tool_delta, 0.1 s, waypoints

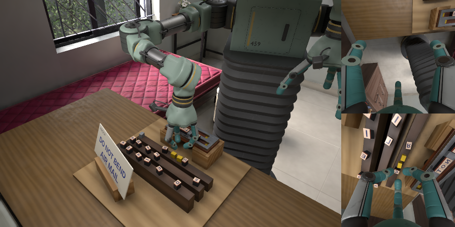R 31 525 577, -3 100 -4, 75 5 66, 24, tips 0 -19 147, 18 10 147, -18 10 147. L 367 315 526, 0 100 0, -95 0 30, 142, tips 0 82 147, 71 -41 147, -71 -41 147. Base. Camera 659, 0 58 82, 100 0 0

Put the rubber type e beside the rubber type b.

R489419505496501512501i500500501m500500500 L500500500500500500500 B500500500
